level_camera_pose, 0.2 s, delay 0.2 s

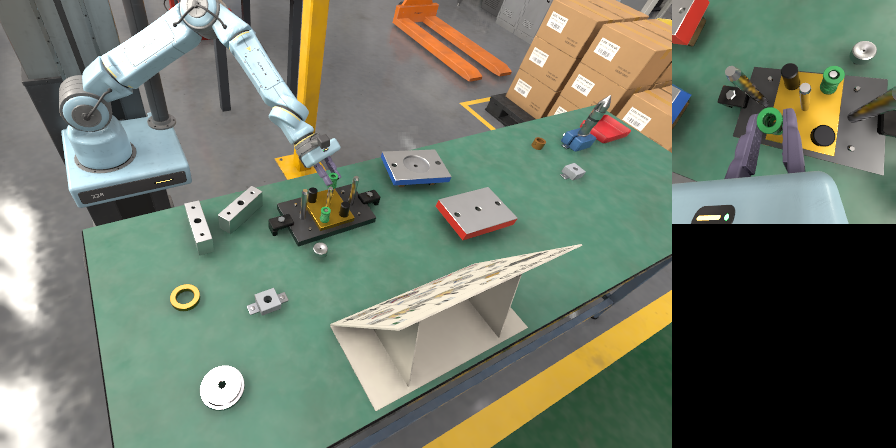R 70 671 749, 61 58 -55, -67 0 -74, 24. Camera 765, 10 74 66, 99 -13 0
R518668437561558445433500426024

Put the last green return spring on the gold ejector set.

R518670437561558445433500426013
